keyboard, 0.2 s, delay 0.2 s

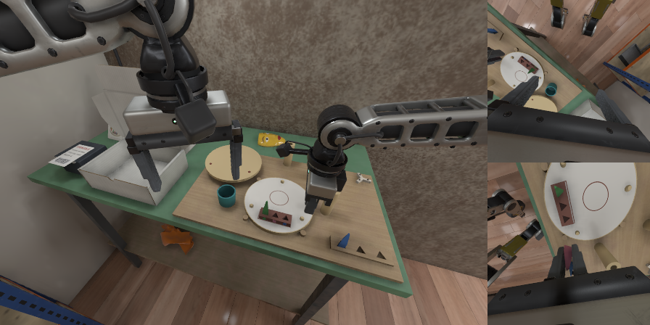R 158 363 274, 1 100 -1, 31 0 95, 13. L -73 201 207, 0 100 0, -98 0 -21, 110. Base. Camera 482, 0 64 77, 100 0 0

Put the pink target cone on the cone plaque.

R> a20 f25 w8 x13
